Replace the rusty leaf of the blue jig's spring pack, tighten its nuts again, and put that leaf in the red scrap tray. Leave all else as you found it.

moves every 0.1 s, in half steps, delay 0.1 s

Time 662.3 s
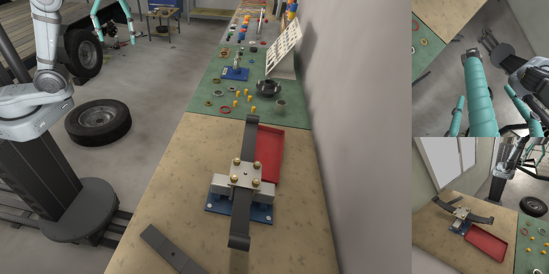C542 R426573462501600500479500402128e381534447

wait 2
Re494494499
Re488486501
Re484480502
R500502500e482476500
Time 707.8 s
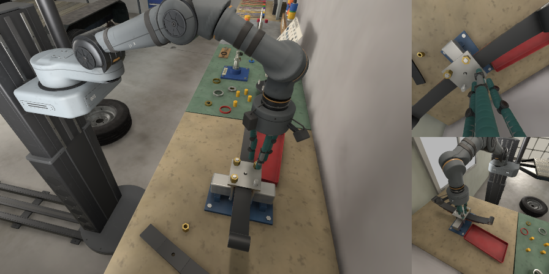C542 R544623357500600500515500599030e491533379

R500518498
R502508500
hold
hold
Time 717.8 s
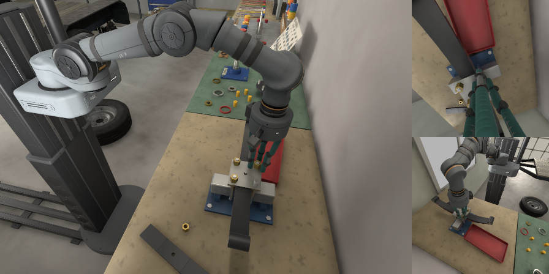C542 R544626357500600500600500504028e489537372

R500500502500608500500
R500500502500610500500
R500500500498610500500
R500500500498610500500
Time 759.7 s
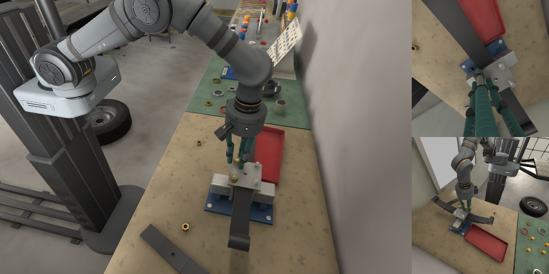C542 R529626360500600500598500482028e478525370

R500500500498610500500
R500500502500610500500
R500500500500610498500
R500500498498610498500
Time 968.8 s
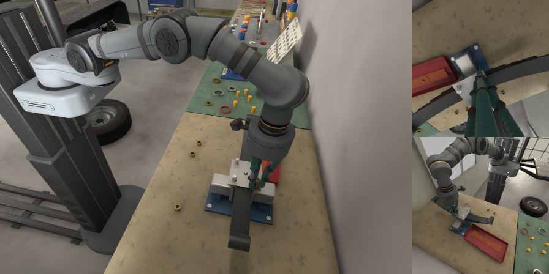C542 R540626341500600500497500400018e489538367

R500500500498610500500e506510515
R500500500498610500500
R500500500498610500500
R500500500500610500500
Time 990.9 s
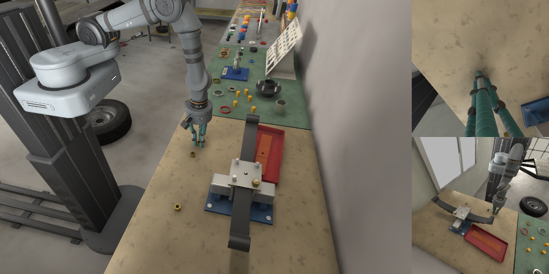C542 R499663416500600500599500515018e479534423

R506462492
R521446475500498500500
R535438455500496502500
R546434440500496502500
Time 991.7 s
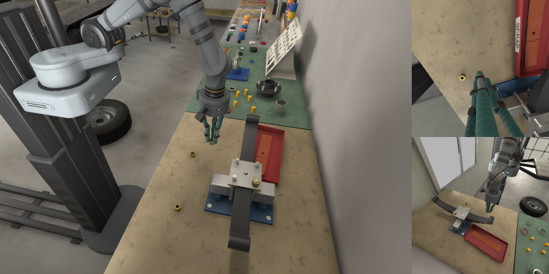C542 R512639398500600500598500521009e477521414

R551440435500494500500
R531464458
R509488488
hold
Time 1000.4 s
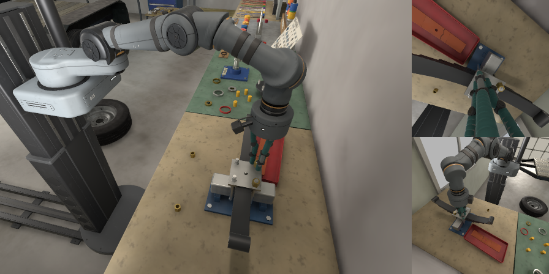C542 R544625357500600500573500431018e492541384

R500502500498612500500
R500502500498612500500e502524508
R500502500500610500500
R500502500500610500500
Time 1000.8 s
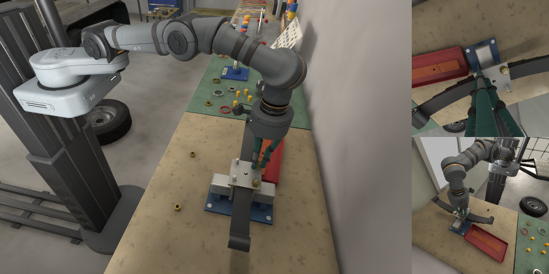C542 R544625357500600500508500400018e492544385

R500502500498610500500
R500502500498610500500e503524503
R500502500500608500500
R500502500500610500500
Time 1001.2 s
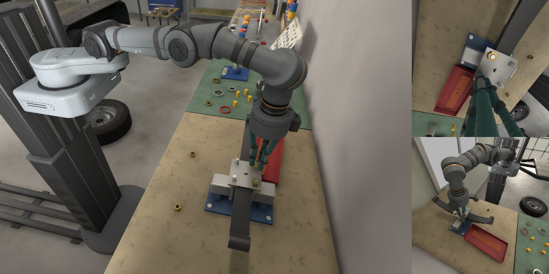C542 R544625357500600500431500427018e492549386

R500502500498610500500e501526504
R500502500498610500500
R500502500498610500500
R500502500498610500500e500506502
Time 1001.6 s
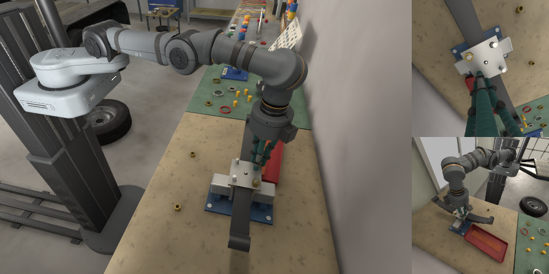C542 R544625357500600500400500502018e492554386

R500502500498610500500
R500502500498610500500e500504502
R500502500498610500500e500498502
R500502500500610500500
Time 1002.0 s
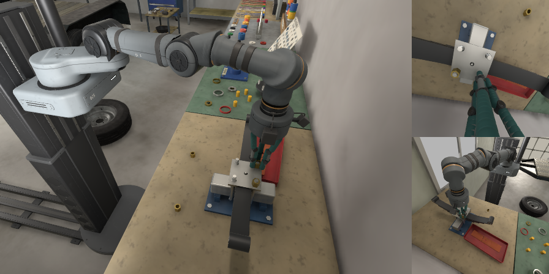C542 R544626357500600500435500576018e492555386

R500502500500606500500e498498500
R500502500498598500500
R500502500498584500510
R500502500500546500500
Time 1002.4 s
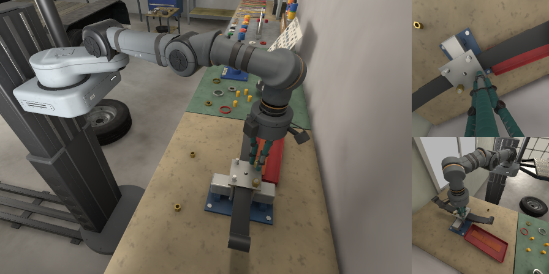C542 R544626357500600500506500600018e492555386

R500502500500504500500
R500500500500466500500
R500500500500436500500
R500500498500412500500
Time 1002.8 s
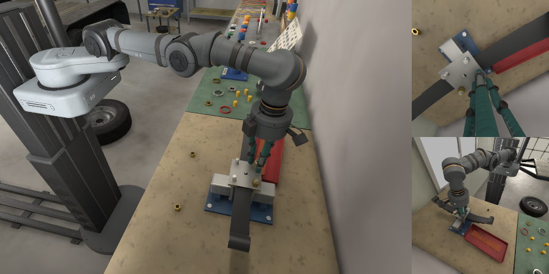C542 R544626357500600500501500600028e492556386

R500498498500398500500
R500498500500392500500
R500500502502390500500
R500500502502390502500
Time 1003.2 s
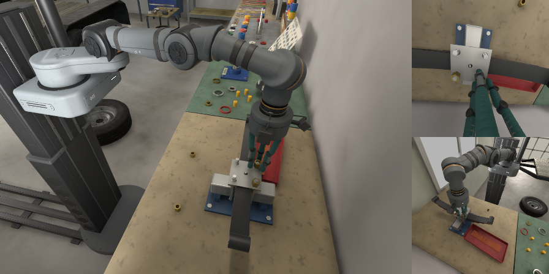C542 R544626357500600500431500572028e492551386

R500500500500390500500
R500500498500390500500
R500500500502390500500e497488497
R500498500502390500500
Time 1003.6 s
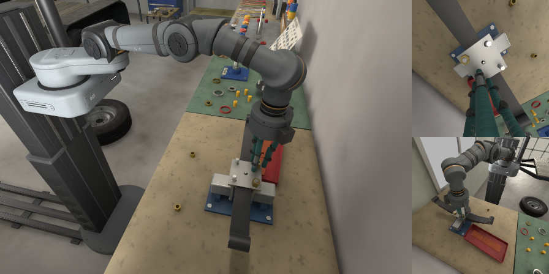C542 R544626357500600500400500496028e492545385

R500500500502390500500
R500500500500390500500
R500500498500392500500
R500500500502392500500
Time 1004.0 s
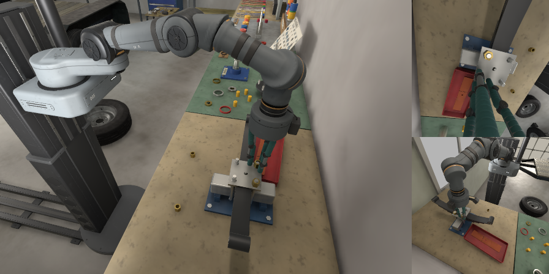C542 R544626357500600500436500423028e492542384

R500500500502390500500
R500500500500390500500
R500500500500390500500
R500500500502390502500e500498492
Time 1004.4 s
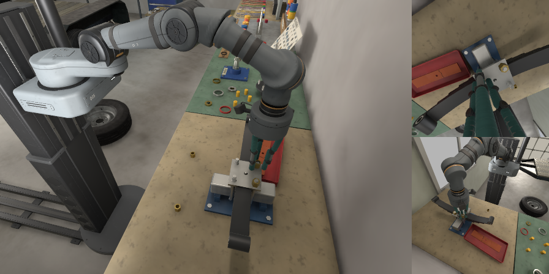C542 R544626357500600499514499401028e492538383

R500500500502390502500
R500500500500390500500
R500500500500392500500
R498500500502392500500
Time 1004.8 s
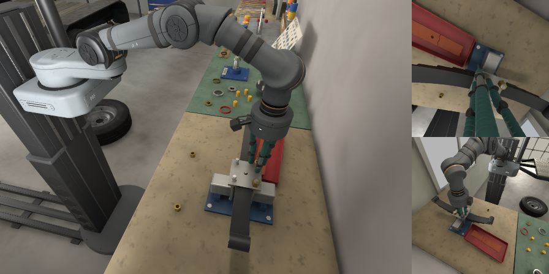C542 R544626357500600500583500444028e492536381

R500500500502392500500
R500500498500404500500
R500500500500424500486
R500500502500452500500
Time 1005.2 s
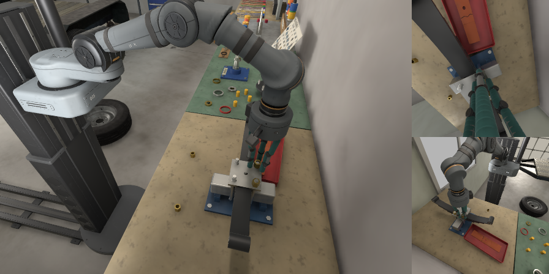C542 R544626357500600500598500522027e492534378

R500500500500478500500
hold
hold
hold
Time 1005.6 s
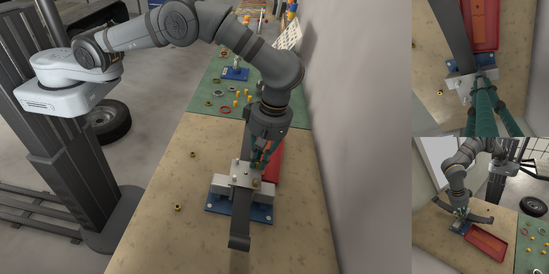C542 R544626357500600500595500531018e492533378

hold
R500500500500536500500
R500500500500572500500
R500500500500592500500
R500500500500604500500e503510512
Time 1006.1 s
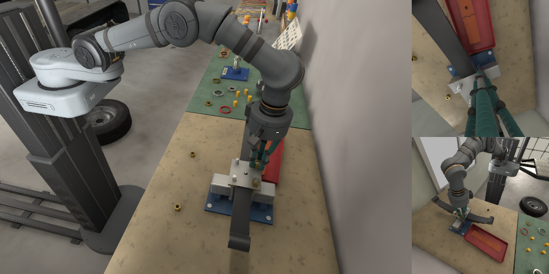C542 R544626357500600500600500496018e492534379

R498500500500610500500
R498500500498610500500
R500500500500610500500
R500500500500610500500
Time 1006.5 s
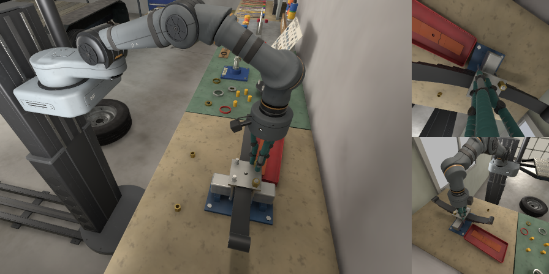C542 R544626357500600500573500431018e492536381

R500500500498610500500
R500500500498610500500e501518512
R498500500500610500500
R498500500500608500500
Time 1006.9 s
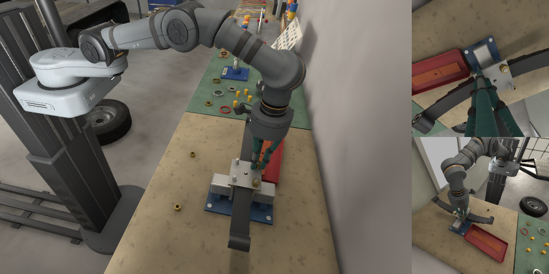C542 R544626357500600500497500400018e492539383

R500500500498610500500
R500500500498610500500
R500500500498610500500e500524508
R500500500500610500500
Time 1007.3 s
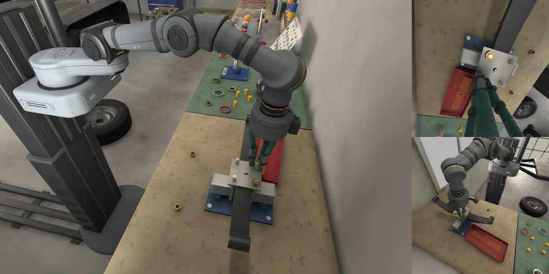C542 R544626357500600500424500435018e492542384

R498500500498610500500
R500500500498610500500
R500500500498610500500
R500500500498610500500
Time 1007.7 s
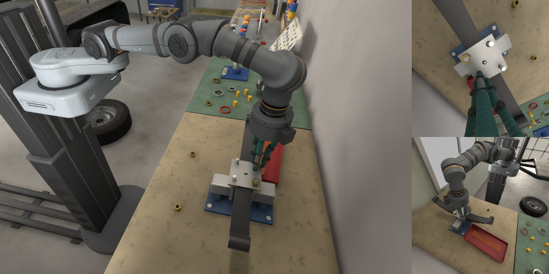C542 R544626357500600500401500513018e492546385

R500500500498610500500
R500500500498610500500e501526504
R500500500498610500500
R500500500498608500500
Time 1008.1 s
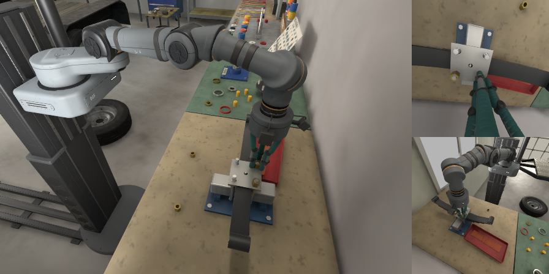C542 R544626357500600500443500582018e492551386

R500500500498598500500
R500500500500582500510
R500500500500546500500
R500500500498504500500
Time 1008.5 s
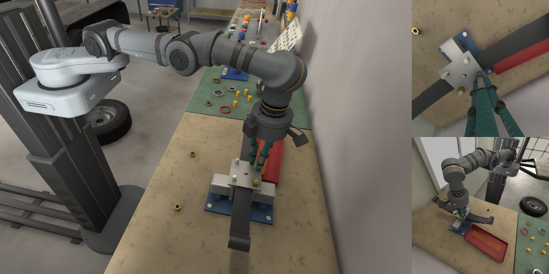C542 R544626356500600501517499599020e492555386

R500500500500464500500
R500500500500436500500
R500500500500412500500e498486502
R500500502502396500500
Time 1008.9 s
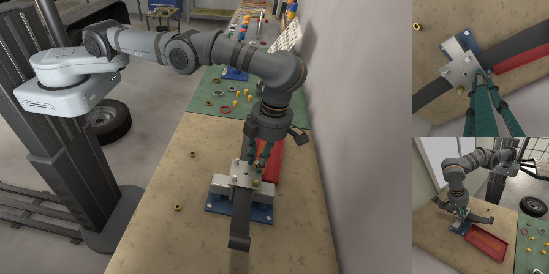C542 R544626356500600500493500600028e492553386

R500500500502392500500
R500500498500392500500
R500500500500390500500e498486502
R500500502502390500500
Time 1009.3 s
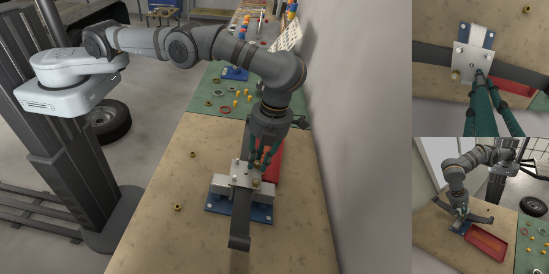C542 R544626356500600500423500564028e492549385

R500500500502390500500
R500498498502390500500
R500500498502390500500
R500500500500390500500
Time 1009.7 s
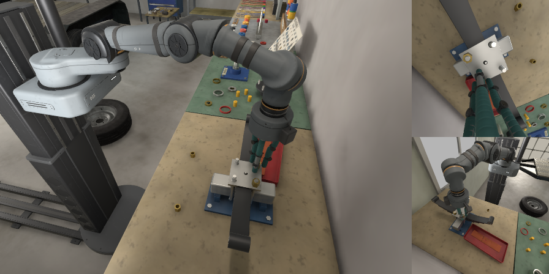C542 R544626357500600500401500486028e492545385

R500500500500392500500e500486498
R500498500502392500500
R500500500502392500500
R500500500502390500500
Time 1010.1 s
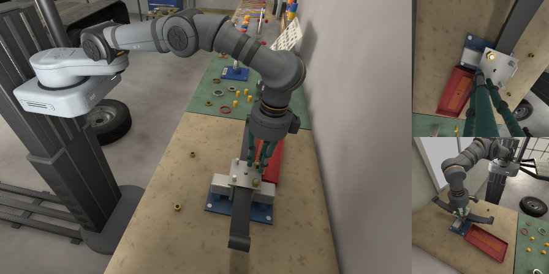C542 R544626357500600500453500412028e492540383

R498500500500390500500
R500500500500390500500
R500500500500390502500
R500500498502390502500e498494492
